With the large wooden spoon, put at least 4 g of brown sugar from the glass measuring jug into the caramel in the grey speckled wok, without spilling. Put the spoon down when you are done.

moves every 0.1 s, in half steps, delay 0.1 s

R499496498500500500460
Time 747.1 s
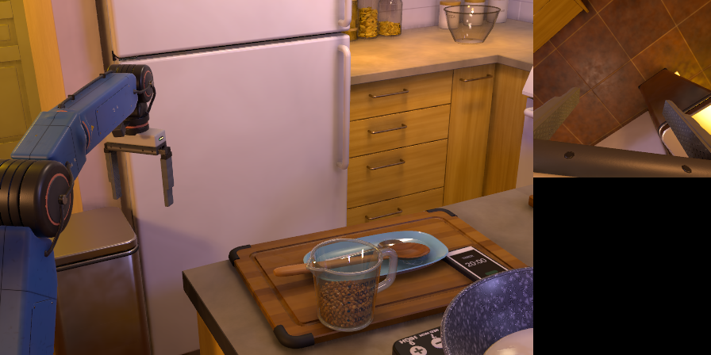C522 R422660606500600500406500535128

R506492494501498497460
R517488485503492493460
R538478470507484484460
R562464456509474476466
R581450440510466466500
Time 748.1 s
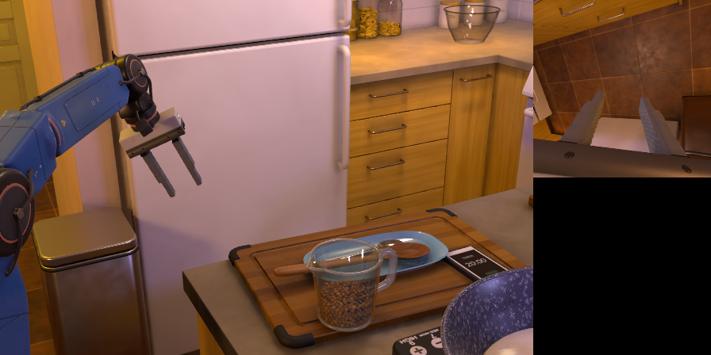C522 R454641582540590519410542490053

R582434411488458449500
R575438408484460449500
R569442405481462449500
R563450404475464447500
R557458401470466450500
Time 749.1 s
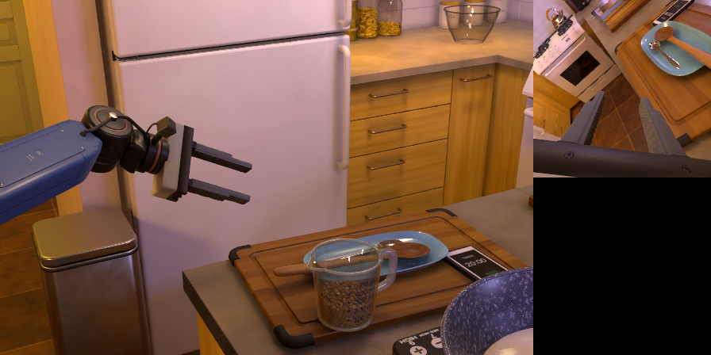C522 R489620531584543533498563422053

R525510390450482460500
R523518386449486461500
R520522390452490466500
R514524398456494473500
R508520420464498479500
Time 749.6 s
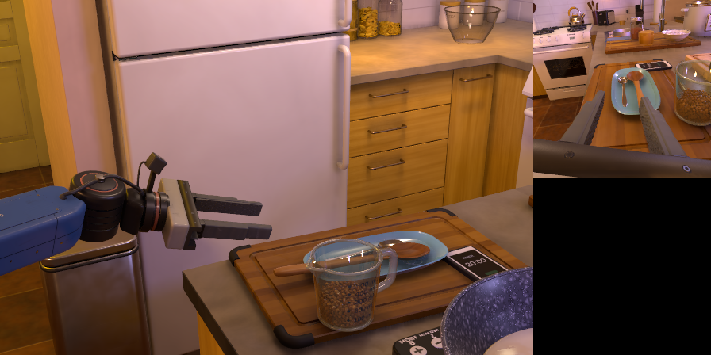C522 R496626499592525530527513405053

R506514448477500488500
R502506473488500496500
R500498488495502499500
hold
hold
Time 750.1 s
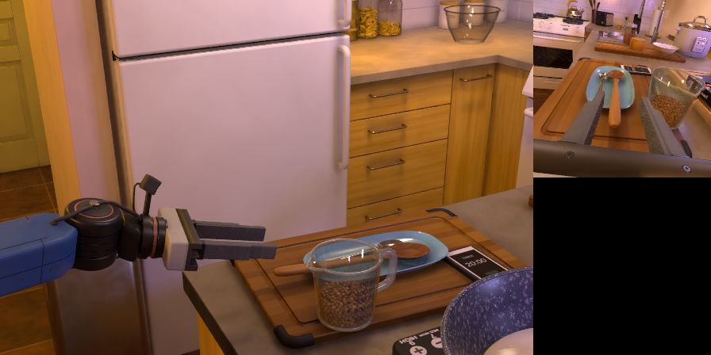C522 R497628491594523527528500404053

R497496499
hold
hold
R496494498
hold
hold
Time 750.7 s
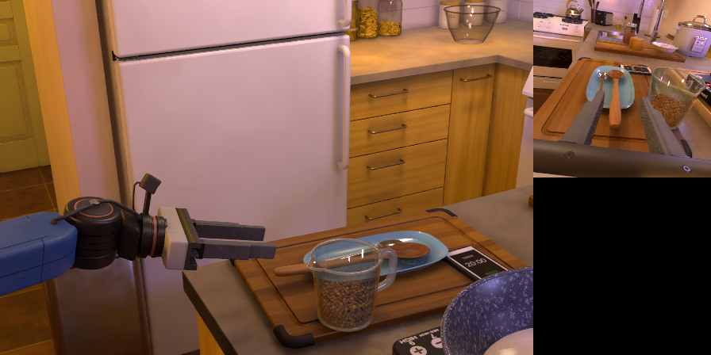C522 R497628491594523527528500404053

hold
R504502500
R512510504
R522524510
R532534514502498499500
R537540515
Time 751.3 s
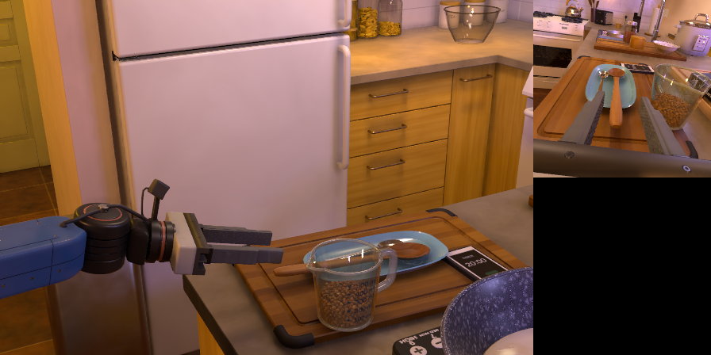C522 R501632493594523527528500404053

R540540516
R537538515
R531532512
R524522509
R519514505
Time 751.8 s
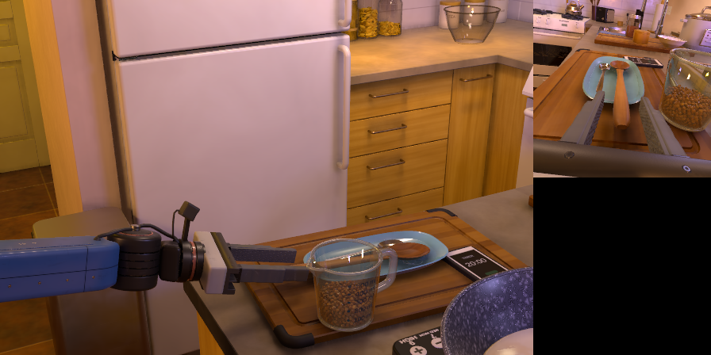C522 R511643497593522528528500404053

R513506502
R505502501
hold
R499496498
R499496498
hold
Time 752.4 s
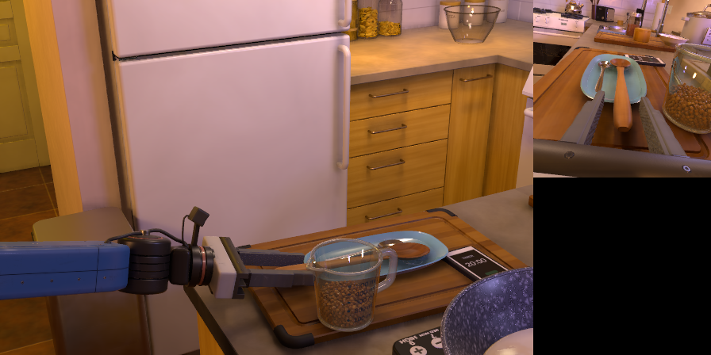C522 R514645498593522528528500404053

R499496498500500500460
R497496499500500500460
R497496499500500500460
R499496498500500500460
R499496498500500500490
R497496499500500500490
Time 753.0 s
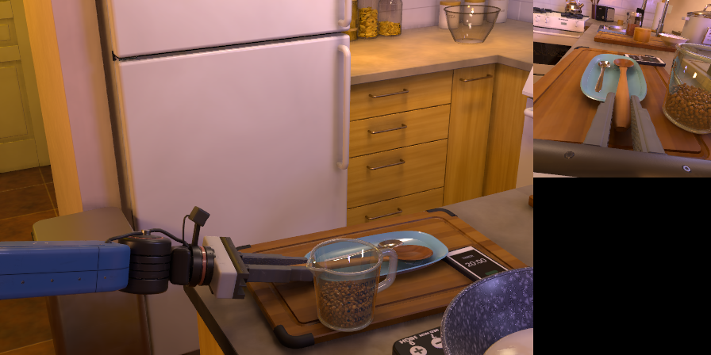C522 R514645498593523528528500404023

R497494499500500500490
R497488499
R496478498
R495464496
R492454495500500500500
R486446492499502503500
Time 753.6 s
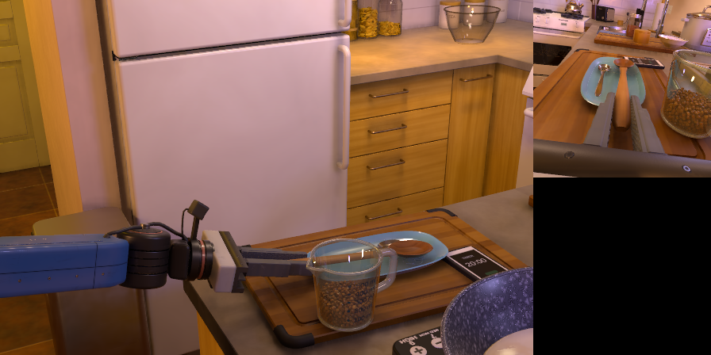C522 R514641498593523528528500404023

R481442488499504505500
R474442483499504505500
R468444482500504507500
R462438476499506510500
R460432473497508511500
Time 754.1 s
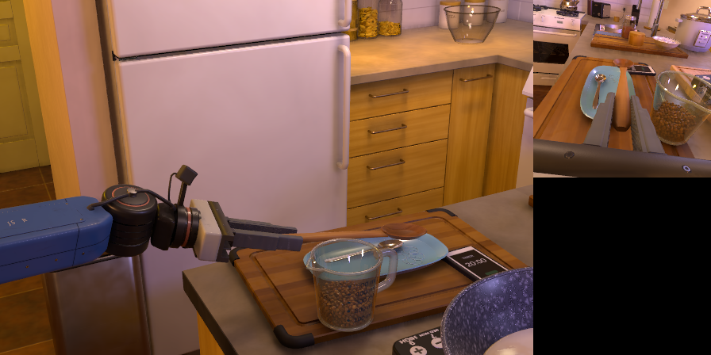C522 R508628495593528524525501403023

R455426471497508514500
R453420468498508515500
R453416468496508516500
R454416467496508516500
R459420466498508520500
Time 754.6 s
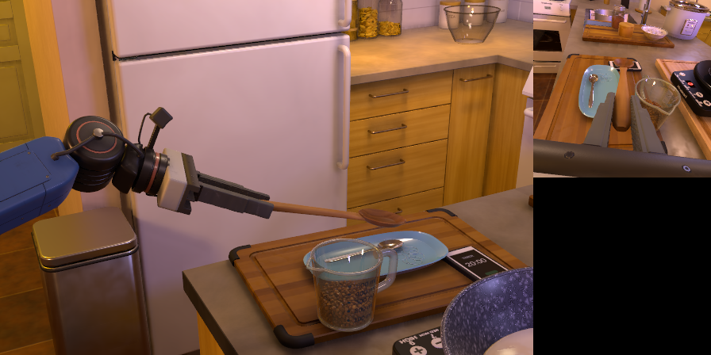C522 R495606486588544516518500402023

R465426465497510523500
R472432465496510528500
R479436466495510531500
R485438467496510533500
R489444467496510533500
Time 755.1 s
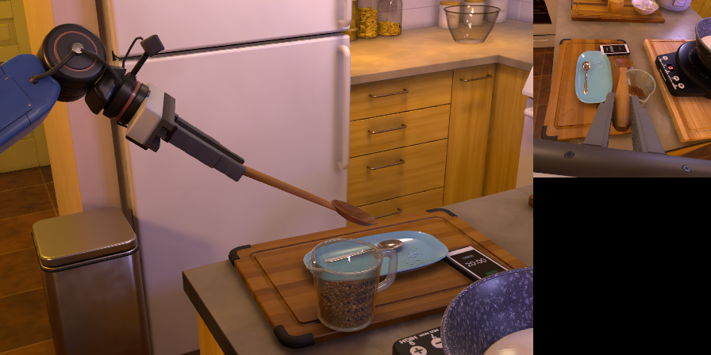C522 R487589478577563509511501401023

R495452468497510530500
R497460472497508525500
R501472478497506518500
R502482487499506510500
R500490493
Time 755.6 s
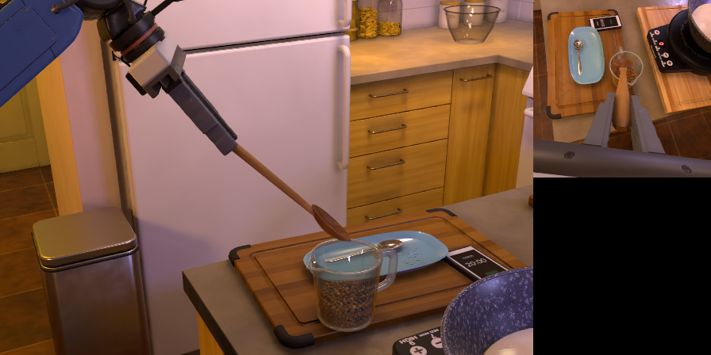C522 R485578471557582503504500400023

R500494496
hold
hold
R503498498499500505500
R510500497500498512500
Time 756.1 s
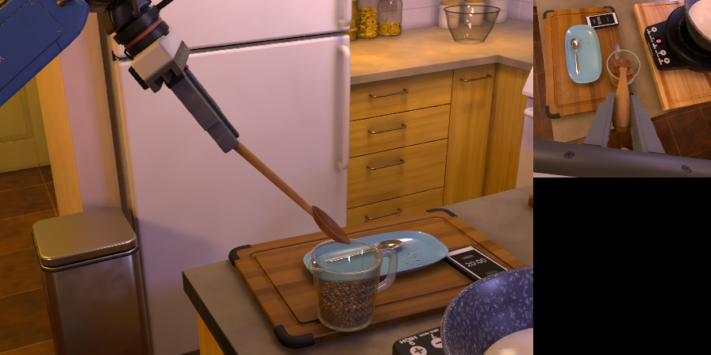C522 R485577470556583502503500400023

R523504496501498521500
R531508493500500528500
R542516496498500532500
R543520498499500529500
R534524498499500522500
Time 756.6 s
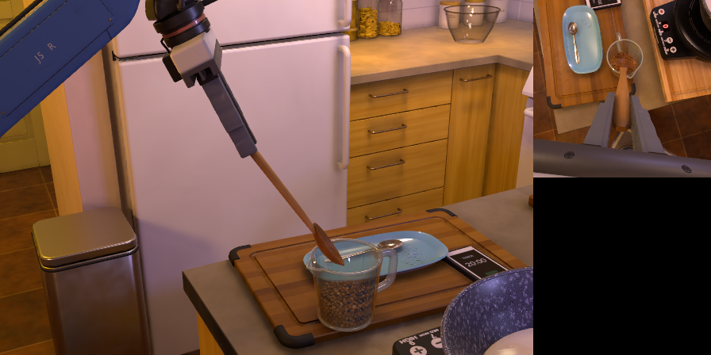C522 R493580470538593502505501400023

R522526498499500514500
R512528500
R504528500
R496524498500500493500
R495524499501500490500
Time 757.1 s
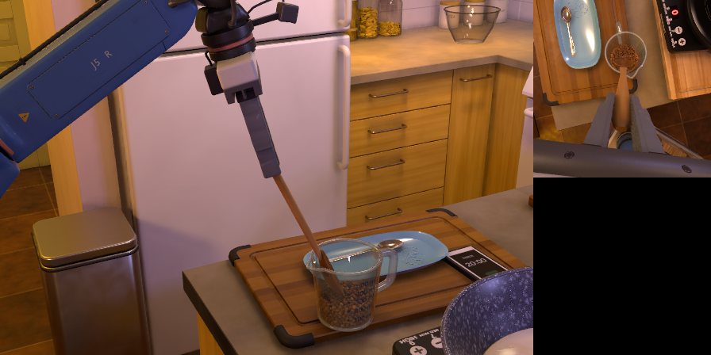C522 R499588470526596502504501400023

R495522499500500488500
R495522499501500490500
R495522499501500490500
R495520499500500488500
R495518499501500486500
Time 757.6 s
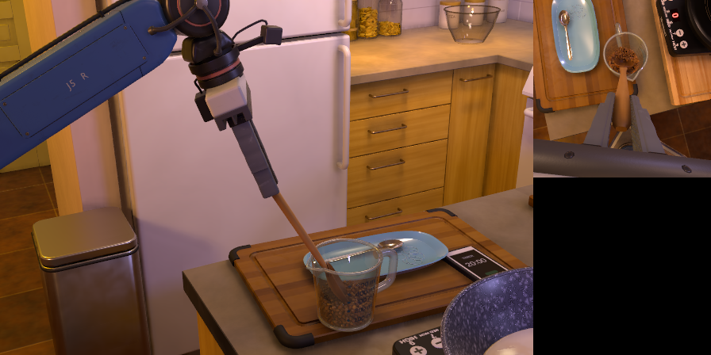C522 R498596470535594502504501400023

R492516498501500486500
R492514498501500486500
R490512499501500486500
R485506498501500486500
R483502499502500487500
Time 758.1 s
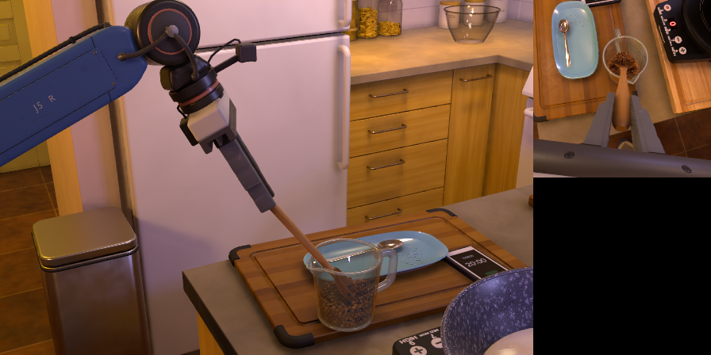C522 R497601470548588503505501400023

R478498499502500487500
R476496498501500486500
R475496497501500486500
R475500497500500484500
R474502499501500483500
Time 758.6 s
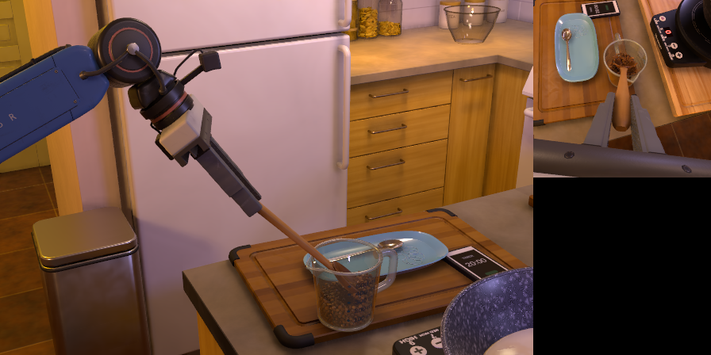C522 R492602470559580503505501400023

R474502499501500483500
R476506498500500481500
R477508497500500481500
R477508497502500480500
R480510498501500483500
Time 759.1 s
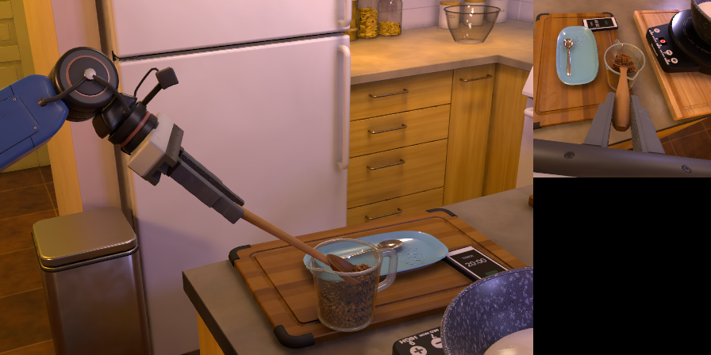C522 R486604469572569503504500400023

R480510498501498483500
R480510498501498483500
R480510498501500483500
R483510499501500486500
R486510499501500486500
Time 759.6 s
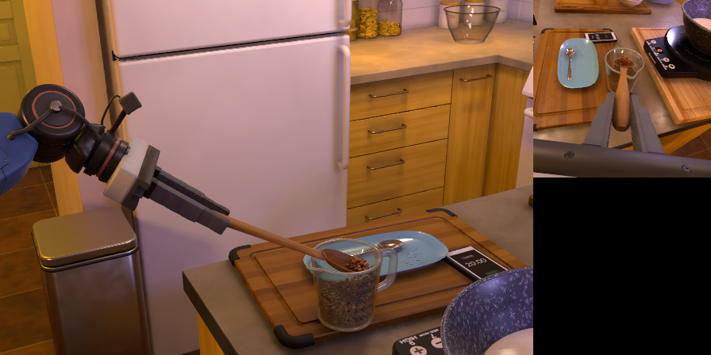C522 R481608469584555504504501400023

R486512499501500483500
R486514499501500483500
R486512497501500486500
R489510497501500486500
R490508499500500484500
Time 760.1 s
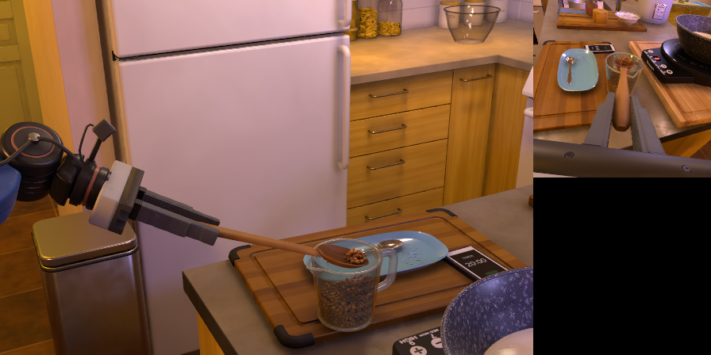C522 R478612469590543504504501400023

R491504501500500484500
R493498500501500486500
R495492499501500490500
R495488499502498492500
R496490498500500493500
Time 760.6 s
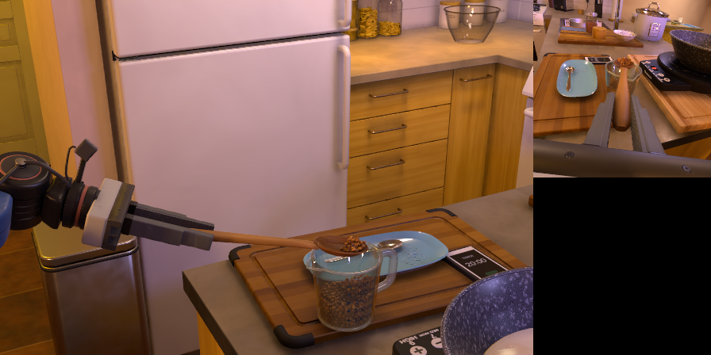C522 R476613469595531504504501400023

hold
hold
R497494499
hold
hold
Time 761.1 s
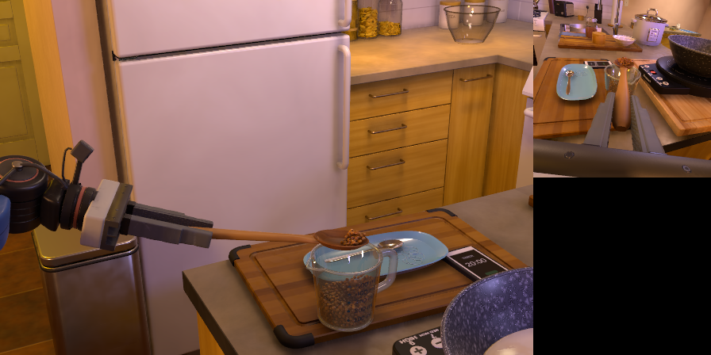C522 R476612469596528504504500400023

hold
hold
R497492499501500497500
R497486499
R501478497
